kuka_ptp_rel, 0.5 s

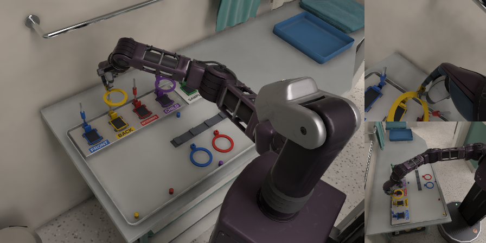R joints 73 32 -63 62 50 -70 46, 678 -215 927, -2 12 -99, 96 -28 -5, 4, tips 12 27 105, 13 50 105, 6 37 57, -8 35 51, -18 34 46. Torso joints 636. Base. Camera 49 306 1684, 35 -55 -76, -80 -60 7

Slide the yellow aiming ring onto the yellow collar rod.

PTP_REL {A1 -0.39, A2 -0.31, A3 -0.03, A4 -0.63, A5 -0.23, A6 0.64, A7 -0.13}
GRIP(0.0)
SET_thumb({thumb_x 1.6, thumb_y -0.1, thumb_z -0.9})
